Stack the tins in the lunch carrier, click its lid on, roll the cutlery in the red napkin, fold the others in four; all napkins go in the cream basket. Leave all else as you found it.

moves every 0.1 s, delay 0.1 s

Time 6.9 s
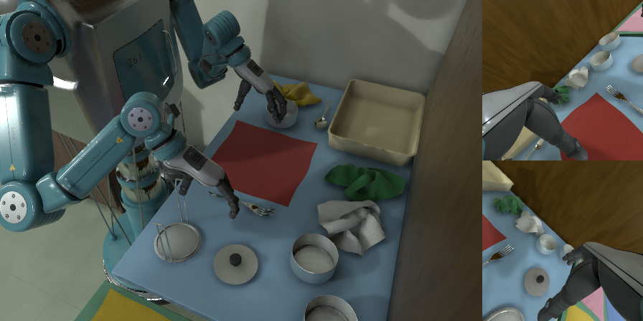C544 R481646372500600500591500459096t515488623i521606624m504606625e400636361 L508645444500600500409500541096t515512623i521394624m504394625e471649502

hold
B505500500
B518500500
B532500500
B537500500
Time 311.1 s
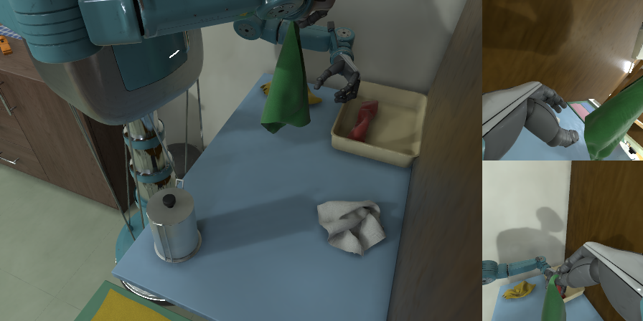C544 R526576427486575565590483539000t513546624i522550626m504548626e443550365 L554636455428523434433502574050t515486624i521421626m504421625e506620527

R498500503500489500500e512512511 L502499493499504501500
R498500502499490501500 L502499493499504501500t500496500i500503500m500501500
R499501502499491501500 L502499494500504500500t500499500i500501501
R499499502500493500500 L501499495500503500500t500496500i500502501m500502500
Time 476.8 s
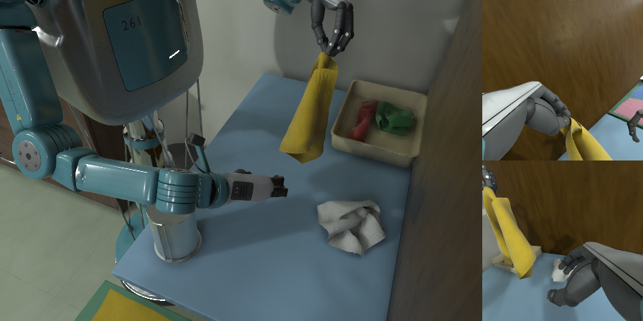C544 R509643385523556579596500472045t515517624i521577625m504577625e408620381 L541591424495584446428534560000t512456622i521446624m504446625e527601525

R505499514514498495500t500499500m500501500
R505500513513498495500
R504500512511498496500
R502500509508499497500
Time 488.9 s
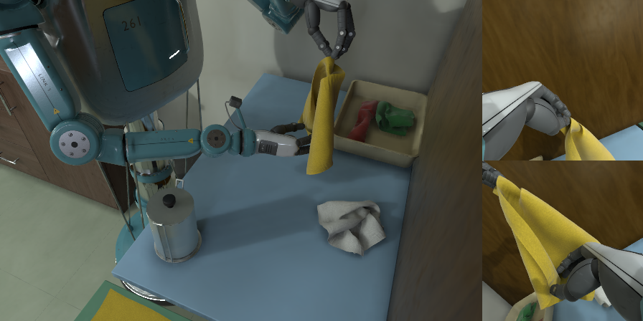C544 R536640420571517568569499428025t515527625i521567626m504567626e415625395 L540587413515584448410534529000t513456622i520446624m504446624e526603500

hold
hold
hold
hold
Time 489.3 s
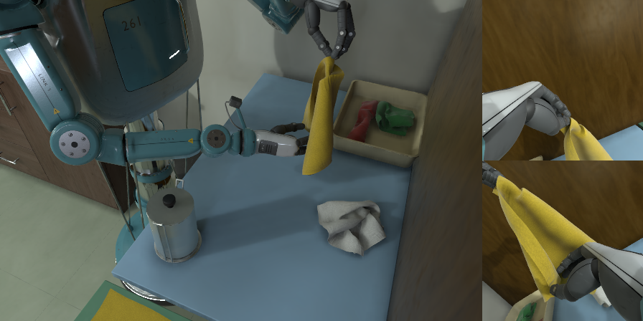C544 R536640420571517568569499428025t515527625i521567626m504567626e415625395 L540587413515584448410534529000t513456622i520446624m504446624e526603500

hold
hold
hold
hold
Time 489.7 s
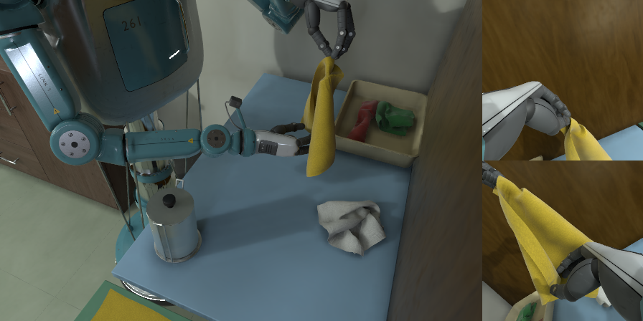C544 R536640420571517568569499428025t515527625i521567626m504567626e415625395 L540587413515584448410534529000t513456622i520446624m504446624e526603500

hold
hold
hold
hold
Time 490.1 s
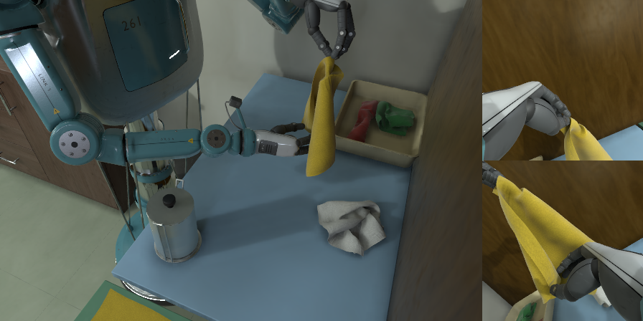C544 R536640420571517568569499428025t515527625i521567626m504567626e415625395 L540587413515584448410534529000t513456622i520446624m504446624e526603500

hold
hold
hold
hold
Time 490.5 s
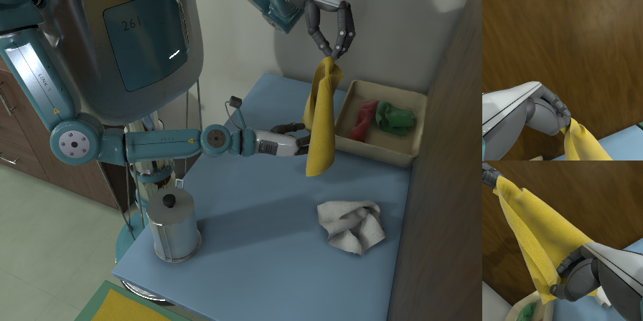C544 R536640420571517568569499428025t515527625i521567626m504567626e415625395 L540587413515584448410534529000t513456622i520446624m504446624e526603500

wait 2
R500500499t500499500m500501500
R500500498t500498500i500502500m500502500
R500500497t500496500i500503500m500503500
R500500496t500499500i500502500m500501500
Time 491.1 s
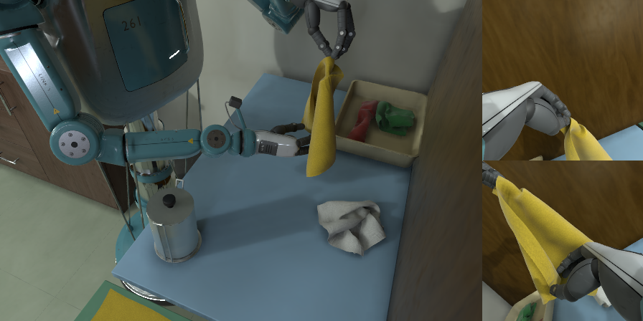C544 R536640419571517568569499428026t515526625i521567626m504568626e415625395 L540587413515584448410534529000t513456622i520446624m504446624e526603500

R500500496t501496500i500504500m500504500
R500500496t501499500i500501500m500501500
R500500496t500495500i500505500m500505500
R500500496t500499500i500501500m500501500
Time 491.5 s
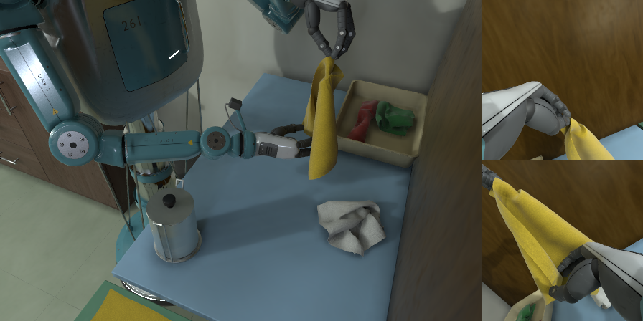C544 R536640418571517568569499428033t515523625i521571626m504571626e415624394 L540587413515584448410534529000t513456622i520446624m504446624e526603500

R500500496t500495500i500505500m500505500
R500500497
hold
hold
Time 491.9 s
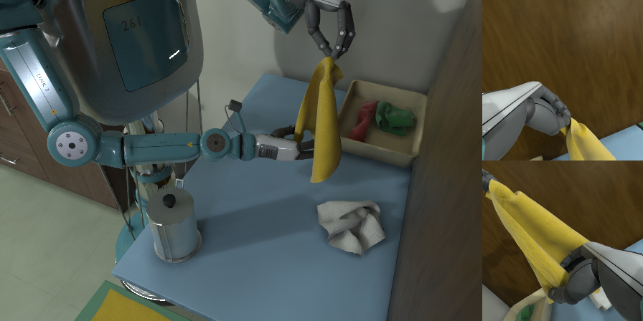C544 R536640416571517568569499428041t515519625i521575626m504575626e415624393 L540587413515584448410534529000t513456622i520446624m504446624e526603500

hold
hold
hold
hold
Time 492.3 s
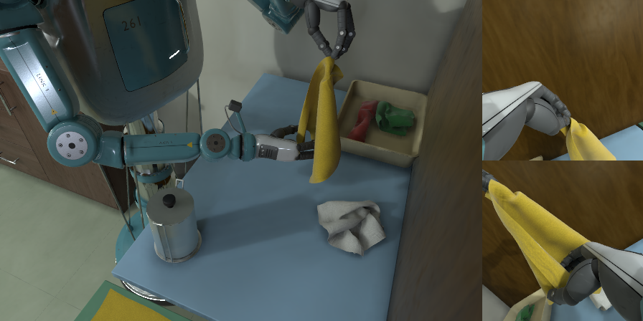C544 R536640416571517568569499428044t515518625i521576626m504576626e415624393 L540587413515584448410534529000t513456622i520446624m504446624e526603500

hold
hold
hold
hold
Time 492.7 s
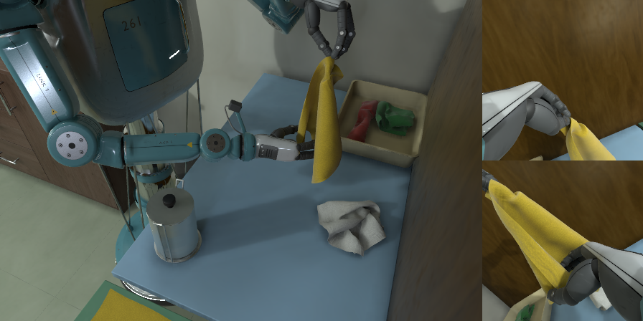C544 R536640416571517568569499428044t515518625i521576626m504576626e415624393 L540587413515584448410534529000t513456622i520446624m504446624e526603500

hold
hold
hold
hold
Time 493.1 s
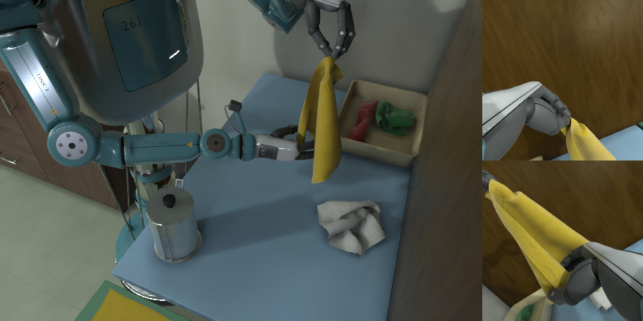C544 R536640416571517568569499428044t515518625i521576626m504576626e415624393 L540587413515584448410534529000t513456622i520446624m504446624e526603500

hold
R499500499500499500500t500501500i500498500m500498500
R498500499500497500500t500504500i500496500m500496500
R497501499500496500500t500508499i500496499m500498499
R497501498500495500500t501518496i500490498m500495498
R497500498500494500500t502526493i499485496m500492497
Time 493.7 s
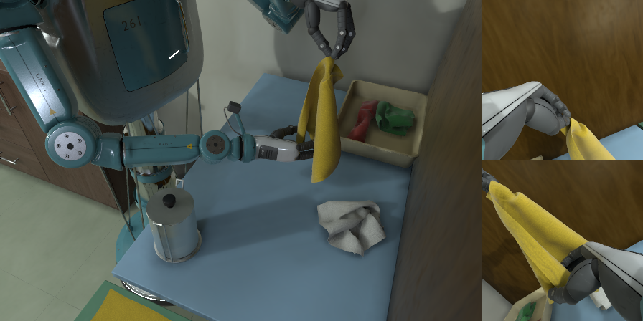C544 R535641416568517571572499431035t515523624i521572625m504573625e415622389 L540587413515584448410534529000t513456622i520446624m504446624e526603499

R496500498500494500500t502524493i499485497m500491498
R496501497500494500500i500489497m500493499
R496501498500494500500t501509497i500492498m500494499
R497500498500494500500i500493498m500495500
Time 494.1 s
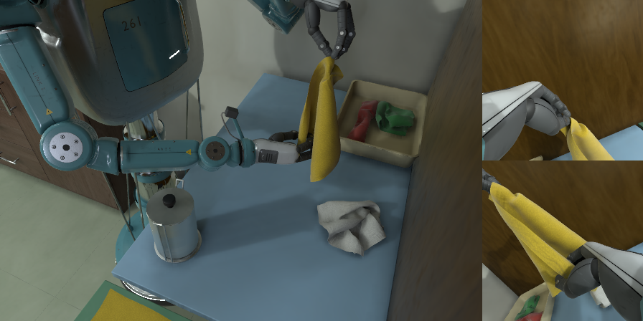C544 R534641415563517576577499437001t517545619i520559622m504565623e415620385 L540587413515584448410534529000t513456622i520446624m504446624e526603500

R496501499500495500500t501507498i500492498m500495500
R497500498500496500500t501509497i500491498m500496500
R498500498500497501500i500490497m501496499
R499500499t500507498m500497500
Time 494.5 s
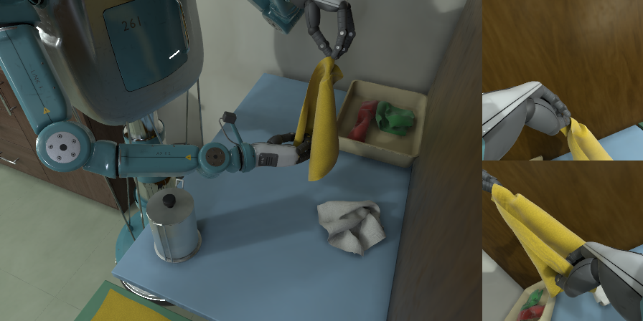C544 R532641415557517581582499443000t517546619i521559623m504559623e416618381 L540587413515584448410534529000t513456622i520446624m504446624e526603500

R500501500500499500500t499503500i499493499m500499501
R500500501t499499501i499496499m500502501
Rt499497502i499497500m500502502
Rt499497502i500498500
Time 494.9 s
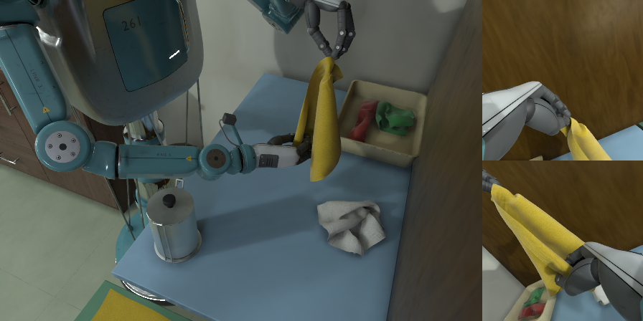C544 R532641415555517582583499444000t516545621i521558624m504558623e416617380 L540587413515584448410534529000t513456622i520446624m504446624e526603500

Rt500496502i500499500m500501501
Rt500497501
Rt500497501
Ri500501501
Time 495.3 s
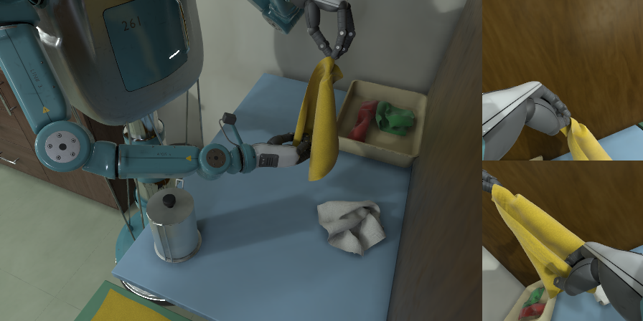C544 R532641415555517582583499444002t516541623i521557624m504559625e416617380 L540587413515584448410534529000t513456622i520446624m504446624e526603499

Rt500498501
Rt500498501
hold
hold
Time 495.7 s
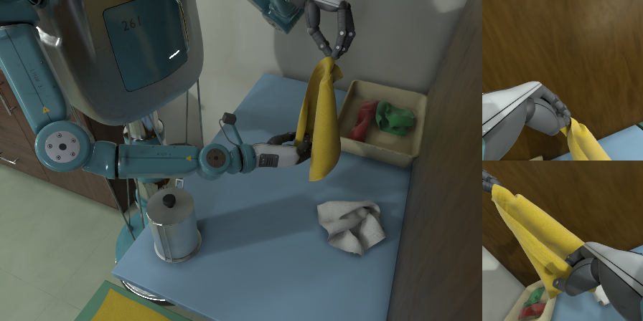C544 R532641415555517582583499444005t515538624i521558625m504559625e416617380 L540587413515584448410534529000t513456622i520446624m504446624e526603500

Rm500500501
hold
Rt500501500
Rt501508497i500495498m500497499
Rt502517493i500489496m500494497
Rt503524489i499485493m500491496
Rt502520491
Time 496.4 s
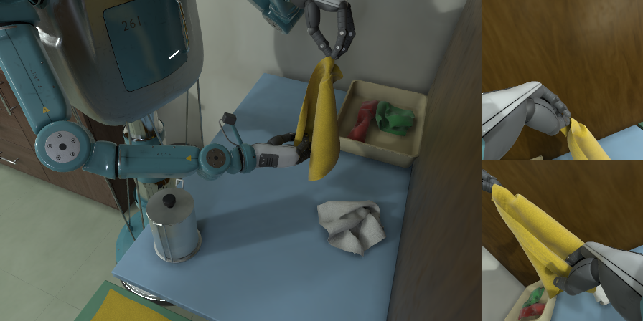C544 R532641415555517582583499444000t516544622i521555624m504555624e416617380 L540587413515584448410534529000t513456622i520446624m504446624e526603500

Ri499487494
hold
hold
hold
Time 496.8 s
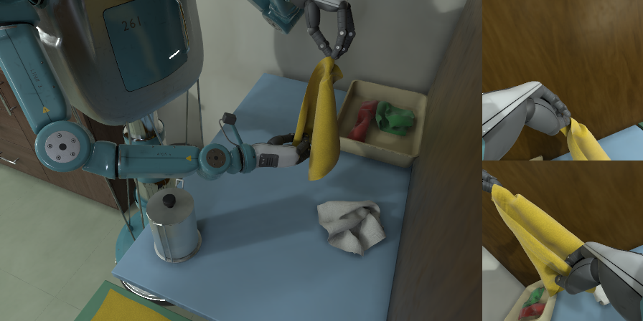C544 R532641415555517582583499444000t516546622i521555624m504553623e416617380 L540587413515584448410534529000t513456622i520446624m504446624e526603500

hold
R499500499500501500500
R498499498499503501500 L500501500501500500500
R497499497498506502500 L501501501
R496498496497508503500 L501501501501501500500
R495498494496510503500 L501501502501501500500
